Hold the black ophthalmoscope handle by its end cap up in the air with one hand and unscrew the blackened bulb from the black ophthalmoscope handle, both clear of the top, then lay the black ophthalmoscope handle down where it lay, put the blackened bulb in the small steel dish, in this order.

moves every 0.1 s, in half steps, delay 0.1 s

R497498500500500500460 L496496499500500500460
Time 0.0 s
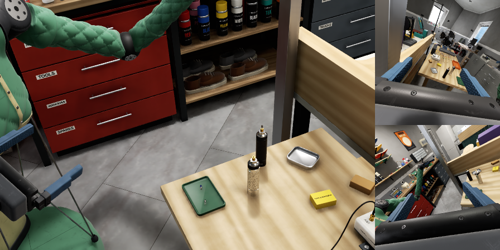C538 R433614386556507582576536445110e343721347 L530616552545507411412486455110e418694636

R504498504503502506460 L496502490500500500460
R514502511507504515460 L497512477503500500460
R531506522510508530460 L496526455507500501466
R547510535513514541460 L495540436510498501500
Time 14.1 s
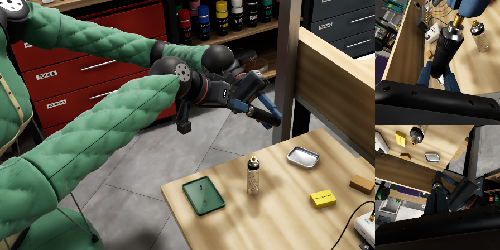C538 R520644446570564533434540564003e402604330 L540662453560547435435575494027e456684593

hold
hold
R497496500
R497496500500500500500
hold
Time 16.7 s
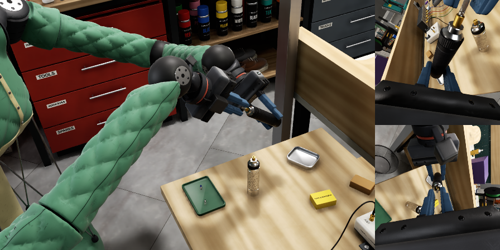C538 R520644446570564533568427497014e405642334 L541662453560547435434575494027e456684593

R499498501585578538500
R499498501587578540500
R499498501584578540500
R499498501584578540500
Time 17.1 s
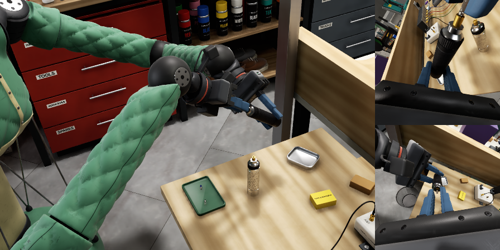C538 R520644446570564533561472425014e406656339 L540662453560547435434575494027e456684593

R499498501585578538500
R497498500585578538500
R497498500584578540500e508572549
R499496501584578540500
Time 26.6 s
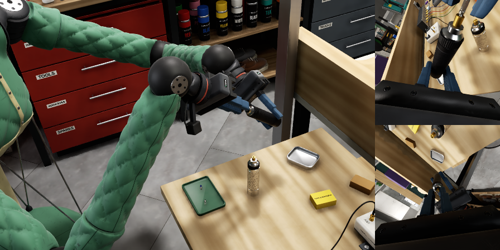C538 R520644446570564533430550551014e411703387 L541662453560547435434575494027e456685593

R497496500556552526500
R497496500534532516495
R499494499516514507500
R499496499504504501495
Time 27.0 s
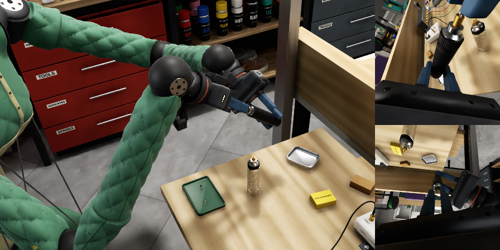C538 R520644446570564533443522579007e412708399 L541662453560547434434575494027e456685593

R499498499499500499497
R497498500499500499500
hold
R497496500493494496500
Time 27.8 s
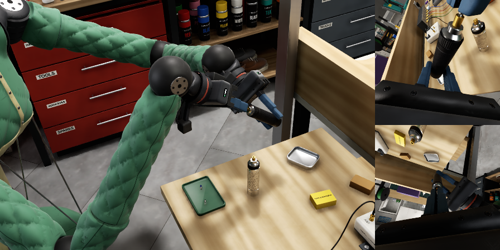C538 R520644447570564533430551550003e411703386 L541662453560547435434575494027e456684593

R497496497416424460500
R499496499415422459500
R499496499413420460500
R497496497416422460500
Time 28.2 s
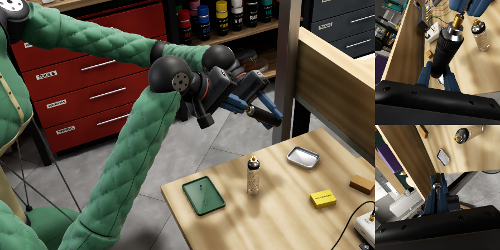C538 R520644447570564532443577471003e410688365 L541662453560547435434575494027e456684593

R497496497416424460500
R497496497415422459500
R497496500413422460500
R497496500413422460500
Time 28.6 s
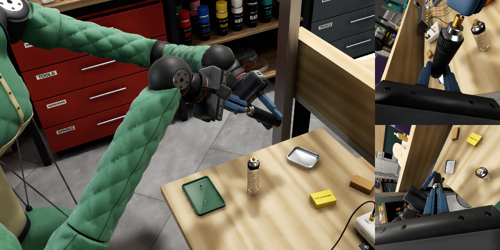C538 R520644446570564532496548412004e408672350 L541662453560547435434575494027e456684593

R497496500416422460500
R499496499416422460500
R499496499415422462500
R499496499413422460500
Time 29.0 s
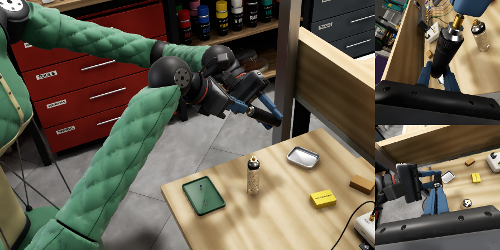C538 R520644446570564532552486416004e407657340 L541662453560547435434575494027e456685593

R497496500413420460500
R497498500415422459500
R497496500415422459500
R499496499413422460500
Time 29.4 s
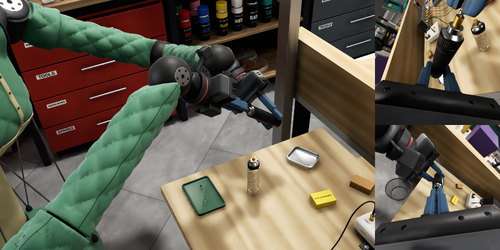C538 R520644446570563533571432481004e405643334 L541662453560547435435575494027e456685593

R500496500415424462500
R499496501413422460500
R497496500413422460500
R497496500416422460500
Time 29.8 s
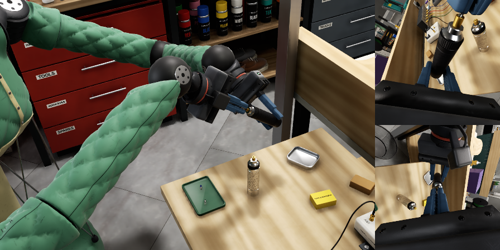C538 R520644446570564532538428558004e404630331 L541662453560547435434575494027e456685593

R497496500413422460500e498434493
R496494499413422460500 Le501502493
R496494499413422460500
R496492499416424460500
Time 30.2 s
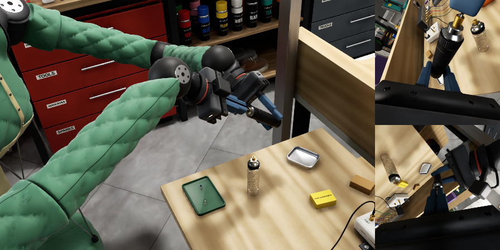C538 R520643446570563533477477594004e403614329 L541661453560547435435575494027e456684593

R494498500416426460500
R497494500425432466500
R497494500443450475500
R496494499464470485500
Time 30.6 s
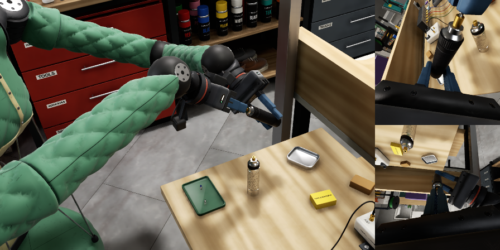C538 R520644446570564533437532571004e402604330 L540662453560547435434575494027e456685593

R496494499483486492500
hold
hold
R497498500500500500500
hold
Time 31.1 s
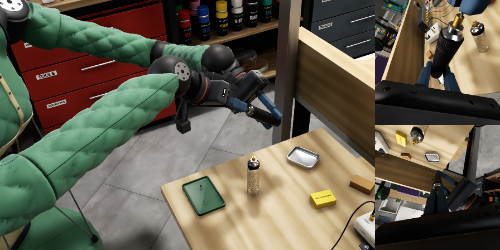C538 R520643446570564533434540564004e402602330 L540662453560547435434575494027e456685593

R497496500
hold
R497496500500502500511
hold
hold
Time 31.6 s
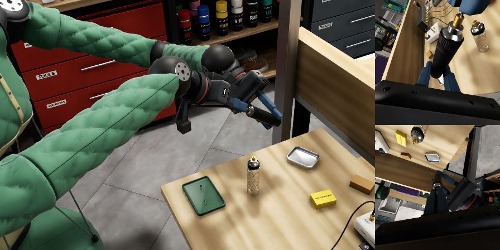C538 R520644446570564532434540563009e402602330 L540662453560547435435575494027e456685593

hold
hold
R497496503514512505500
R496496501531528514500
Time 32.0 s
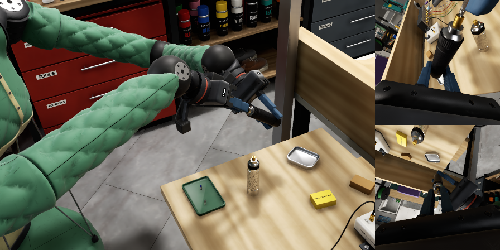C538 R520643446570564532435537567015e402603330 L540662453560547435434575494027e456685593

R497496500553548523500
R497496500571564533500
R499498501581574537500
R499498501584578540500e511566505
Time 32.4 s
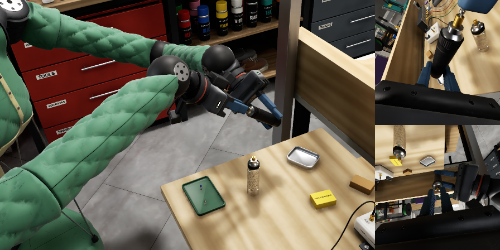C538 R520643446570564532467488594015e403614329 L540662453560547435434575494027e456685593

R499498501587578540500
R499496501585576538500
R499500501585576538500
R499498501587580540500e512570517
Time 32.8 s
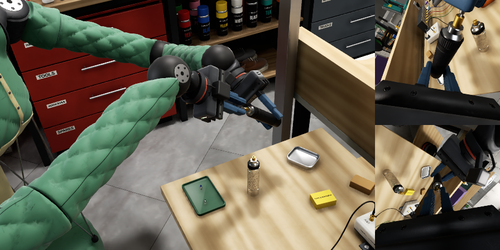C538 R520643446570564533528434569015e404627330 L540662453560547435434575494027e456684593

R499498501584578540500
R499496501585578538500
R499498501584578537500
R499498501585578538500e509568522
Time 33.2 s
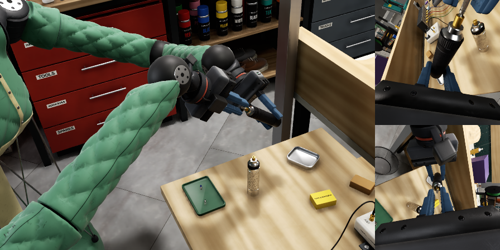C538 R520643446570564532569428494015e405641334 L540662453560547435434575494027e456684593

R499498501585576538500
R499498501587578540500
R499496501584578540500
R499498501585580541500
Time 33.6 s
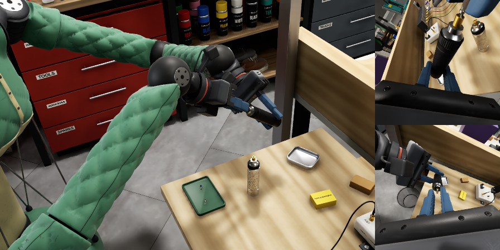C538 R520644446570564533560473425015e406654338 L541662453560547435434575494027e456685593

R499498501587580540500
R499498499585580538500
R497496500585578538500
R499498501585578538500
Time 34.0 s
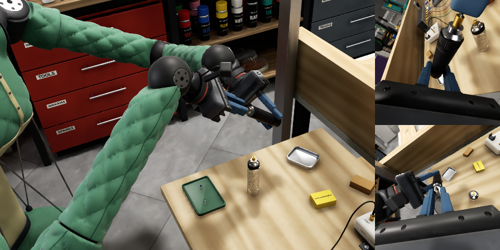C538 R520643446570564533508539408015e408670347 L540662453560547435434575494027e456685593

R499498501584578540500
R499498501584578540500
R499498501584578540500
R499498501583576538500
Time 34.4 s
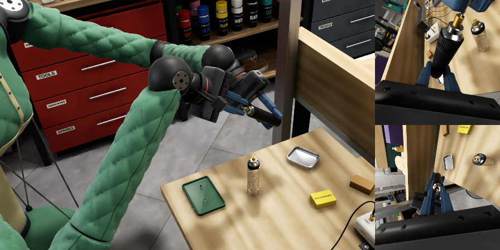C538 R520644446570564533450576459015e409686361 L541662453560547435434575494027e456685593

R499498501583576538500
R499498501585580538500
R499498501584578540500
R499496501583576538500
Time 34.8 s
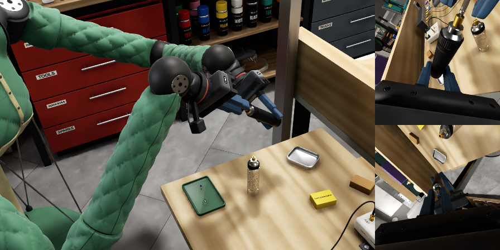C538 R520644446570564533429558539015e411700381 L541662453560547435434575494027e456685593

R499496501568564533500
R497496500550548523494
R499496499527526512500
hold
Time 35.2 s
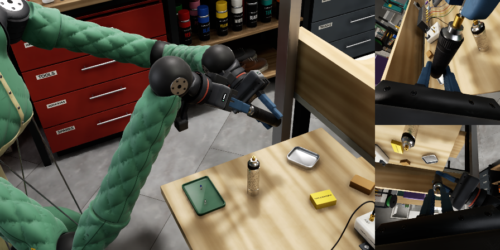C538 R520644446570564533442523578007e412708397 L541662453559547434434575494027e456685593

R499496499503502500497
hold
R497496500499500499500
hold
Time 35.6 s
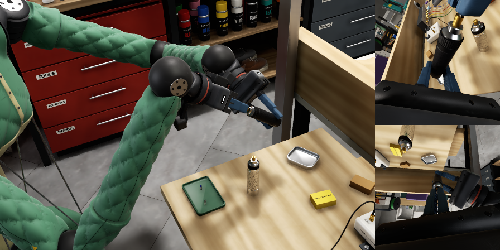C538 R520644446570564533443522579004e412708398 L541662453559547434434575494027e456685593

R497496500487488493497
R499496499472474486500
R497496497449454475500
R497496497429434467500
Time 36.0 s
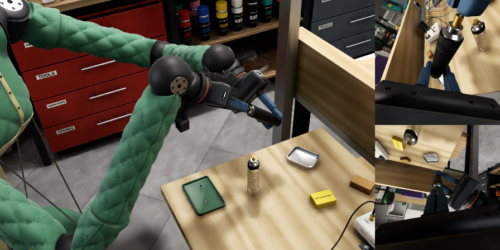C538 R521644447570564532434542562004e411704389 L541662453559547435434575494027e456685593

R497496497417424462500
R497496497416422460500
R497498500416422460500
R497498500413422460500
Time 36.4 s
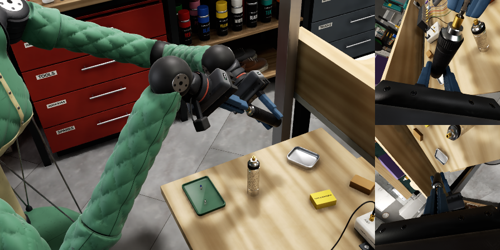C538 R521644447570564533437577485004e410690367 L541662453560547435434575494027e456685593

R497496497416424460500
R497496497413420460500
R497496497413420460500
R499496499413422460500
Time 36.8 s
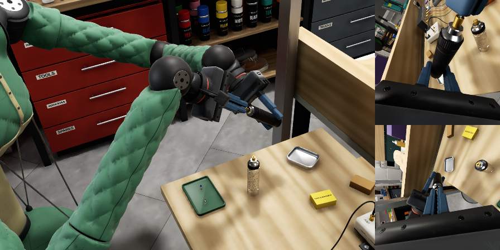C538 R520644446570564532485557419004e408674351 L541662453560547435434575494027e456685593

R497498500415422459500
R497498500416422460500
R499498499413422460500
R499496499413420460500
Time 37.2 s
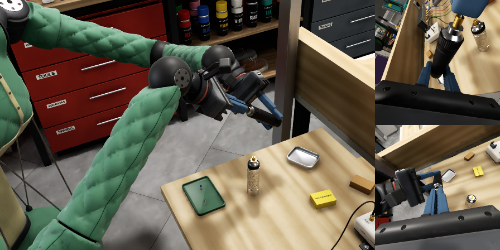C538 R520644446570564532545496411004e407659341 L541662453560547435435575494027e456685593

R497496500416422460500
R497496500413420460500
R497498500416424460500
R499498499416424460500
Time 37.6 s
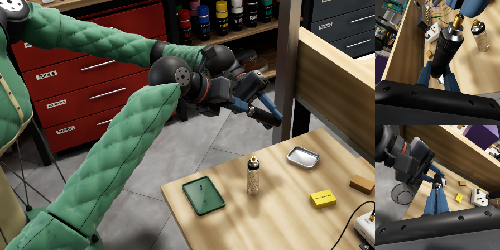C538 R520644446570564533571439466004e406645335 L541662453560547435434575494027e456685593

R499498499412422459500
R499496499413422460500
R497496500415422462500e501434493
R497496500415422462500
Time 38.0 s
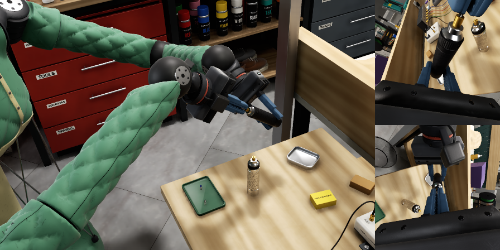C538 R520644446570564533547425546004e404631331 L541662453560547435434575494027e456684593

R497494500412422459500
R497498500413422460500
R497494500413422460500
R497494500416424460500
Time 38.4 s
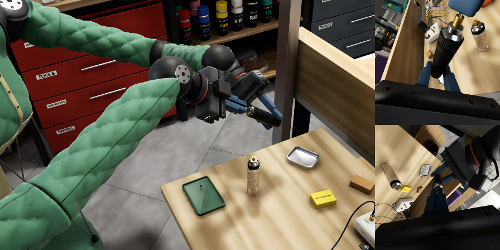C538 R520644446570564533487466593004e403617330 L541662453560547435434575494027e456684593

R496494499416424460500e499440501
R496494499416424460500
R496494499429436467500
R497494500450456477500
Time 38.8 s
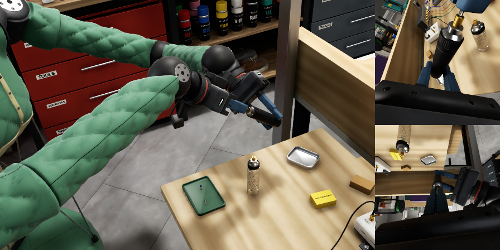C538 R520643446570563533440527575004e402605329 L541662453560547435434575494027e456685593

R496496501473476488500
R497496503489490495500
R497498500
hold
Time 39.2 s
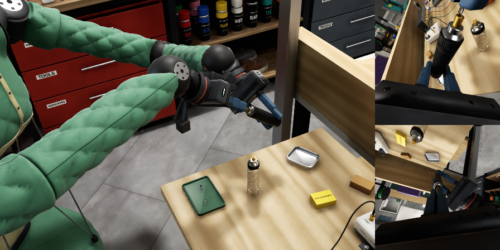C538 R520643446570563533434540564003e402602330 L540662453560547435434575494027e456685593

hold
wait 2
R499496504
hold
hold
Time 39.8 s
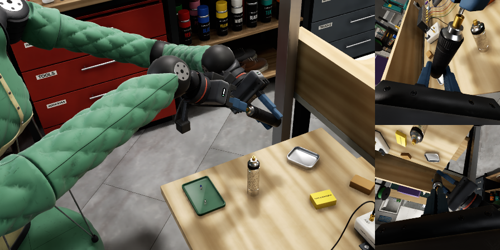C538 R520643446570563533434540564004e402602330 L540662453560547435434575494027e456685593

hold
R487488496513512507500
R480480492530528515500
R480476489550540523500e490528487
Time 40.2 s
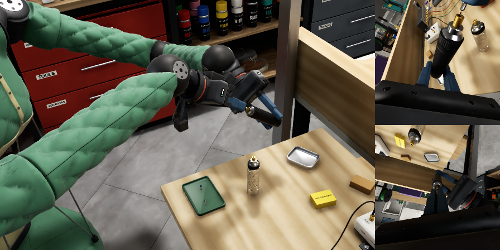C538 R518642445570564532439530573004e401604329 L541662453559547435434575494027e456685593

R491480489563546533500e496534493
R510488493568546539500 L496502499497498506500
R527500495569542541500 L494508497492494511500
R540506499564538543500 L491516497485490521500
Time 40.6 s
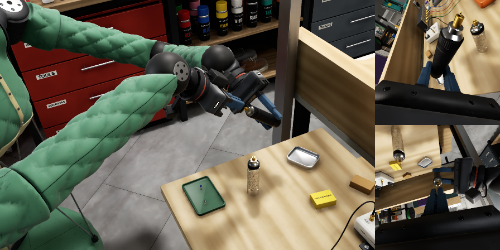C538 R520640444565565540465478591004e400611327 L540663453559547434432573491027e456686592

R544510501562538546500 L489522497479486530500
R544510504559536549500 L486524495476484533500
R544510504556538551500e536538532 L484526493474484536500e488528478
R545510502553538554500e539532535 L486528495475484537500e477542472
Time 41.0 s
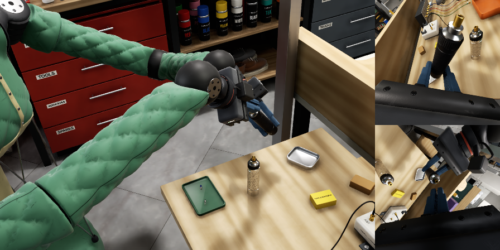C538 R530642444554566553505435576004e405619332 L538669451555550433419552473027e452693589

R545510502550538557500 L484528496475484537500e473550465
R545512502548538560500 L482532493474482539500e471552464
R545510502543538562500 L486530495472482537500
R545510502538540564500 L486536495474482536500
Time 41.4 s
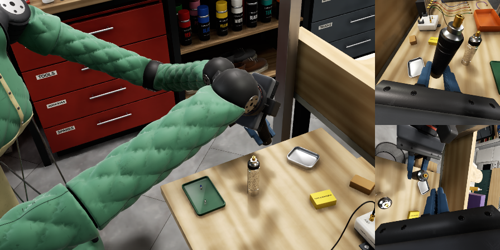C538 R539645444541567563553427543004e413623339 L535675450549551429413522455027e446703584

R545508502535540567500 L486544495476484533500
R544510504532540567500 L489550495485490521500
R544510501528540569500 L496550499493496510500
R544510501524540570500 L497538500497498503500
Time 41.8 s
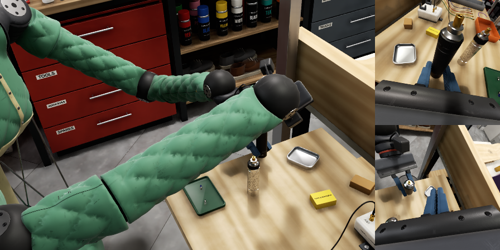C538 R549648444526568569590458507004e422624349 L533686449546551427415501447027e440711581

R542508502519540569500 L497524500
R535508504514530555500 L497514500500500500500
R525504502508520538500e542494566 L497508500e500502494
R513500501503510520500 L497502500e501502493
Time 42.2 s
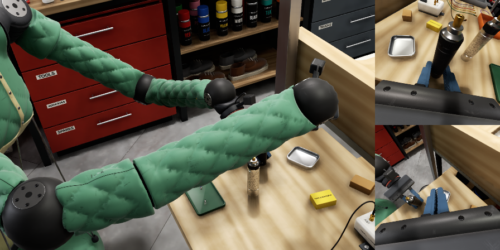C538 R557651445513568572599498484004e430622361 L533691449546551427415501447027e438713582

R501496499
hold
hold
hold
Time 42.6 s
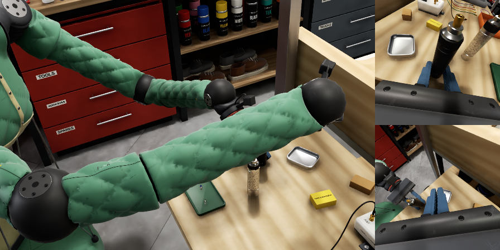C538 R558650444513568572598500482004e431621362 L533691450546551427415501447027e438713582

hold
R499496499
L497496500
R499496499
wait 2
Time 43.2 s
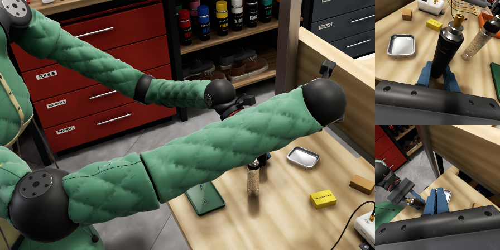C538 R558651444513568572598500482004e431621362 L533691450546551427415501447027e438713582

hold
L497496500500500500535
hold
hold
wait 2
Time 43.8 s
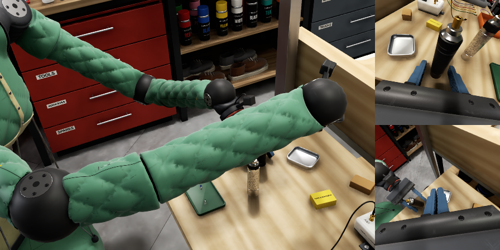C538 R558650444513568572598500482004e431621362 L533691450546551427415501447062e438713582

hold
L496494504
L492486511
L483472526
L472460540
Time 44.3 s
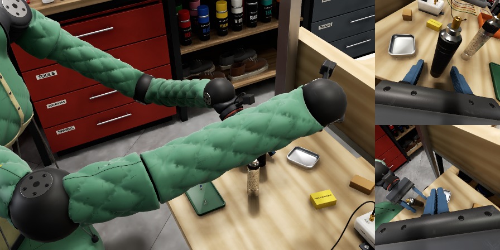C538 R558651444513568572598500482004e431621362 L532689451546551427415500447062e438712584

L467446549
L465434553
L468428550
L471428541
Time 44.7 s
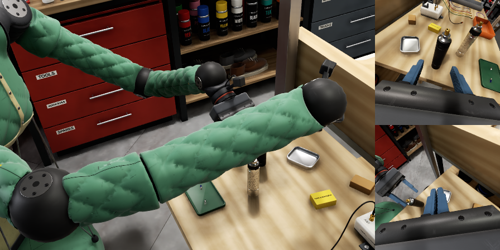C538 R558650444513568572598500482004e431621362 L526678461546551427415501447062e437709594

L476438530
R497498497 L485454521
L489474511
hold
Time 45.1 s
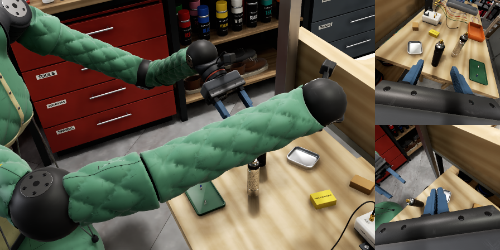C538 R558651444513568572598500482004e431621362 L522667468546551427415501447062e439705598

hold
L499496499
hold
R496502499
R496516499
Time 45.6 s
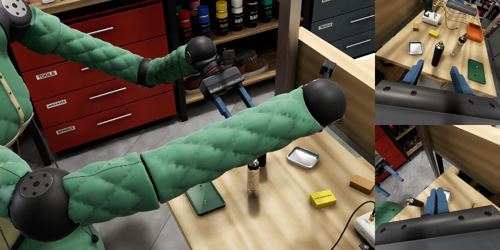C538 R558651444513568572598500482004e431621362 L522667468546551427415500447062e439705598

R496538496
R497562494
R497578494
R496588496
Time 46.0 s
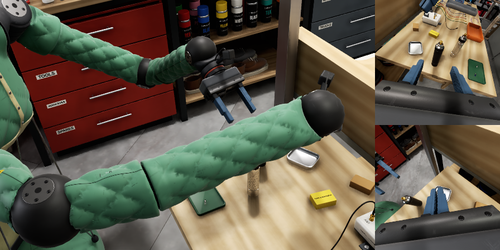C538 R558661444513568572598500482004e430628362 L522667468546551427415500447062e439705598

R496588504
R497582517
R502570530
R503560540
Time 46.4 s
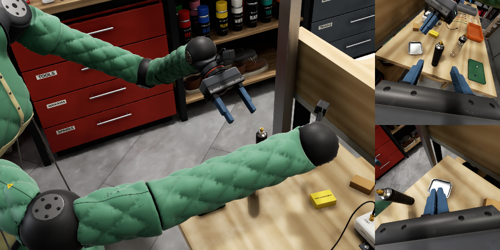C538 R558679446513568572598500483004e431637365 L522667468546551427415501447062e439705598

R503546540
R502536530
R502524516e518516537
R499514507
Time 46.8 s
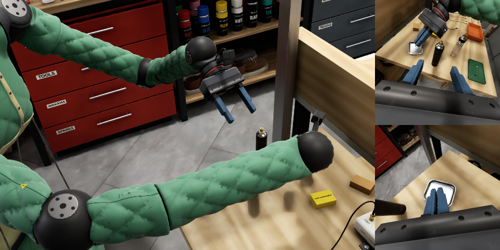C538 R559689453513568572598500482004e433641369 L522667468546551427415500447062e439705598

R497504500
R497502497
hold
hold
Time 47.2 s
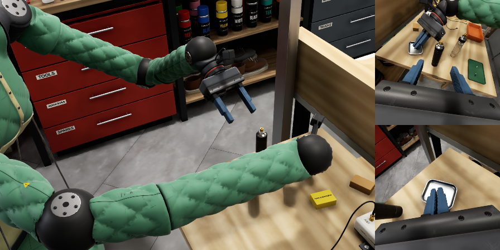C538 R559691453513568572598500482004e433642370 L522667468546551427415501447062e439705598

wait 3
R496494499
hold
hold
R496496499500498500500
